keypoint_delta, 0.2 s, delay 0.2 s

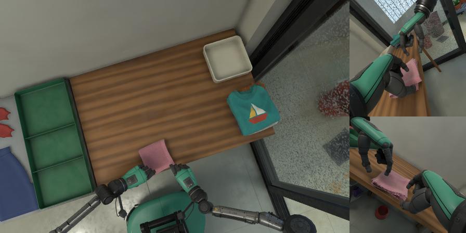R -2 1107 -67, -38 87 32, -41 -47 78, 23, tips 15 21 124, 15 73 125, 7 44 74, -10 41 66, -21 39 60. L -119 1108 -83, 31 94 17, -83 35 -43, 27, tips 15 -18 124, 15 -76 125, 6 -44 74, -10 -41 66, -21 -39 60. Base. Camera 1164, 0 99 17, 100 0 0

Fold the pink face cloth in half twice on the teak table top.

R518520477488488528487478520t500499500i500500500m500500500r500500499l500500500 L512511499482504492487508503t500500500i500500500m500500500r500500500l500500500 B500500500
